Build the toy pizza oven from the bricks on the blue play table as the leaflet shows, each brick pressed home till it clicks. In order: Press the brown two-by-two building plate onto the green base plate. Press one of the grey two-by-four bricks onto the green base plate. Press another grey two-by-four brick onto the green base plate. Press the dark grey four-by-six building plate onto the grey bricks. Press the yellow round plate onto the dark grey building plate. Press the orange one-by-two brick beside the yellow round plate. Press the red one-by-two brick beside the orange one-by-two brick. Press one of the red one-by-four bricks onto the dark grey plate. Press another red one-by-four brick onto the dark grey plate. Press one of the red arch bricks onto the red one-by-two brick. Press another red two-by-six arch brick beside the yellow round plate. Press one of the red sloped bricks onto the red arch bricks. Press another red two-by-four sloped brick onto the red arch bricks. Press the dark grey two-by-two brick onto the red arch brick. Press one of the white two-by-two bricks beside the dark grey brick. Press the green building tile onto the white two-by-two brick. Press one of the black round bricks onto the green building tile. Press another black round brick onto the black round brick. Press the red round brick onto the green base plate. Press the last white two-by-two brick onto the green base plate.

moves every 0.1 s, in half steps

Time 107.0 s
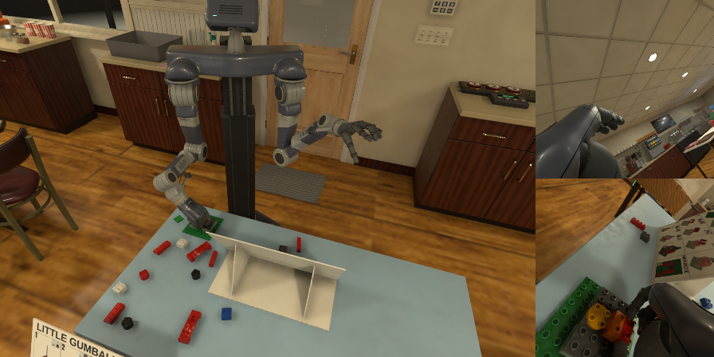C537 R435729470499600501593501464016t518525606i518567607m506545563r490543556l478542551e421690549 L579626456532537413487593535096t515512623i521394624m504394625r487393622l472396602e526690544

R500492502t500503499i501496499
R500490502t500499500i500501500
R498490502t500497500i500502500
R498492502t500496500i500503499
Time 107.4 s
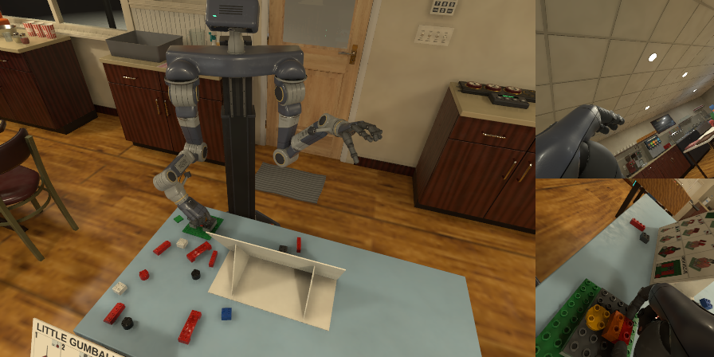C537 R435727470499600502593502464018t518524607i518569608m506545563r490543556l478542551e421690549 L579626456532537413487593535096t515512623i521394624m504394625r487393622l472396602e526690544

R500490502t500495500i500504499
R502474502t499498500i499504500m500499503r500499502l500499501
R510458499500498500500m500500506r500496503l500498505
R539456493500496500500m500500506r500499505l500499504
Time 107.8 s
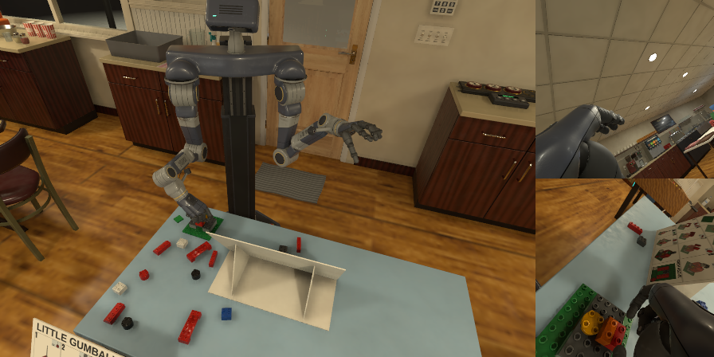C537 R436722470499600501593502465023t517520607i517573608m506544566r490542557l478540552e421690548 L579626456532537413487593535096t515512623i521394624m504394625r487393622l472396602e526690544

R571464490500494500500t500505500i500496500m500500509r500499509l501499507
R591482485500494500500t500506500i500495500m500499506l501499505
R599500484500492498500
R603506484500492498500t500500499i500499500
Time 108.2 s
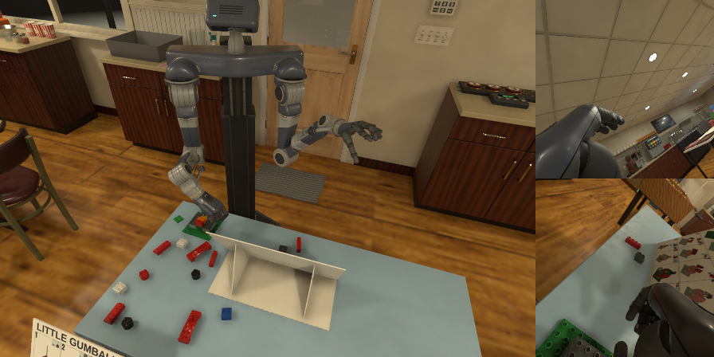C537 R454718467499600502595502470016t517525607i517568608m506543574r490541566l479539559e421690542 L579626456532538413487593535096t515512623i521394624m504394625r487393622l472396602e526690544

R603508484498494498500t500501499i500497499m500500499r500500499
R603508484498494498500t500499500i500499500m500500501r500499500
R603508484498492498500t500501499i500497499m500501500
R603508482498492498500t501501500i500501500m500500501
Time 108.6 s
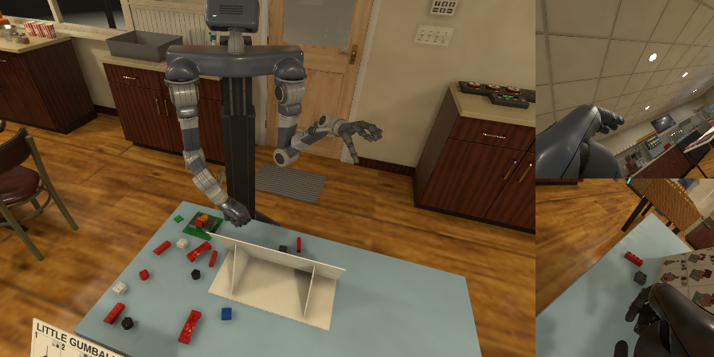C537 R477720463499600501597501475015t517525606i517567607m506543574r490540566l479539559e423690533 L579626456532537413487593535096t515512623i521394624m504394625r487393622l472396602e526690544

R603508482500492498500e534492450
R603508484500492498500
R603510484498494498500
R603510484498494498500
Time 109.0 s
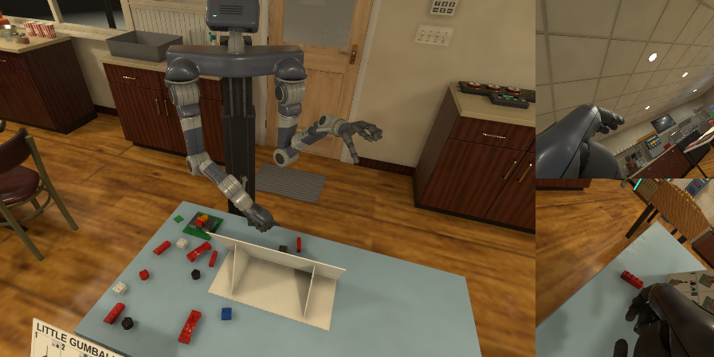C537 R498722459499600501598501480014t518526606i517568607m506543575r490540566l479539559e431687521 L579626456532538413487593535096t515512623i521394624m504394625r487393622l472396602e526690544

R603508484498492498500
R603508482498492498500
R601510482500494498500
R593514485500494498500
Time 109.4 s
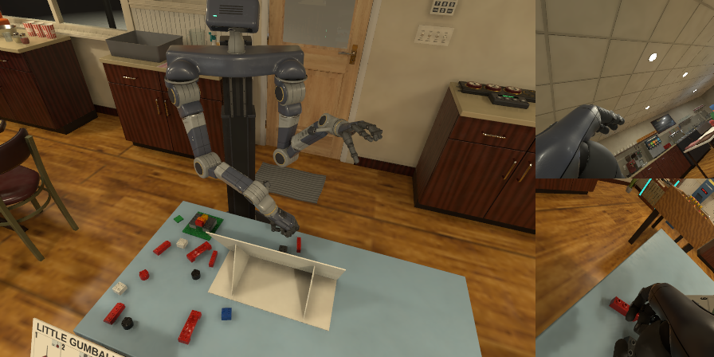C537 R521724455499600500599501486014t518526606i517568607m506543575r490540566l479539559e443680509 L579626456532538413487593535096t515512623i521394624m504394625r487393622l472396602e526690544

R581518486498494496500
R553524492
R526528495498498498500
R506518497
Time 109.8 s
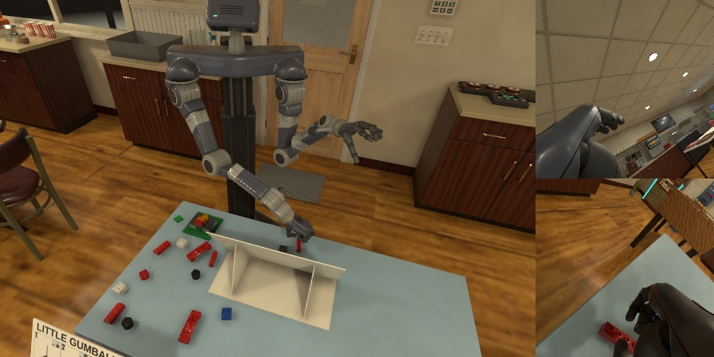C537 R536730452499600500599501490014t518526606i517568607m506543575r490540566l479539559e453673503 L579626456532538413487593535096t515512623i521394624m504394625r487393622l472396602e526690544

R498506500
hold
hold
R498508500
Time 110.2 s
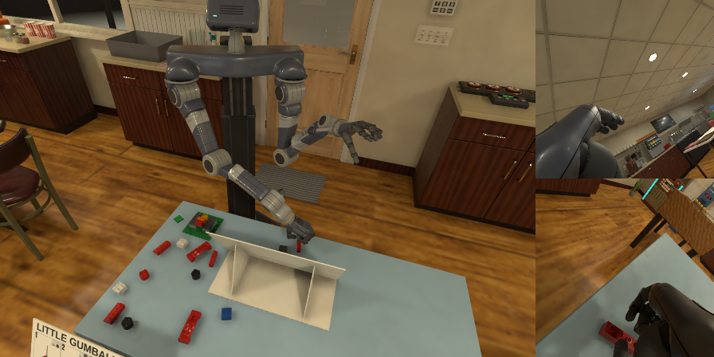C537 R536730452500600500599500490014t518526606i517568607m506543575r490540566l479539559e453673503 L579626456532537413487593535096t515512623i521394624m504394625r487393622l472396602e526690544

R498520500
R498522502
R498518502
R498510502
